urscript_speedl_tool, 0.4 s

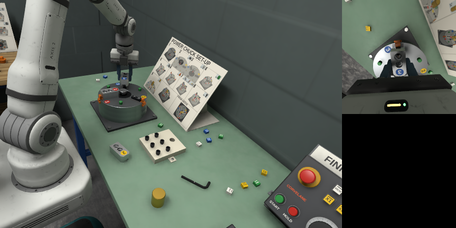R -149 472 911, 0 100 0, 100 0 5, 36. Base. Camera 1474, 7 58 81, 99 -12 0

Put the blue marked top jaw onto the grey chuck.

speedl(in_tool([-0.002, 0.001, 0.041, 0.00, 0.00, 0.00]), a=5)
rq_move(255)
set_base([0.000, 0.000, 0.000])
